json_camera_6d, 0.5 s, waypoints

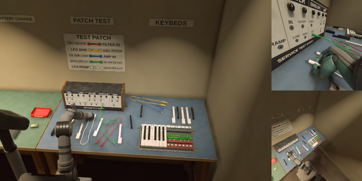R -345 193 1871, -6 28 96, 100 -6 8, 0, tips 15 29 90, 16 46 92, 6 38 52. Base. Camera 1244, 0 -81 -58
{"arm": {"position": [-0.345, 0.193, 1.871], "rotation": [-0.076, -0.957, 0.279, 0.995, -0.056, 0.078], "gripper": 0.000, "thumb": [0.015, 0.029, 0.090], "index": [0.016, 0.046, 0.092], "middle": [0.006, 0.038, 0.052]}, "base": [0.000, 0.000, 0.000]}

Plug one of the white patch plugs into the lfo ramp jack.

{"arm": {"position": [-0.351, 0.128, 1.821], "rotation": [0.019, -0.955, 0.296, 0.987, 0.065, 0.146], "gripper": 0.000, "thumb": [0.017, 0.042, 0.083], "index": [0.018, 0.032, 0.082], "middle": [0.006, 0.038, 0.052]}, "base": [0.000, 0.000, 0.000]}
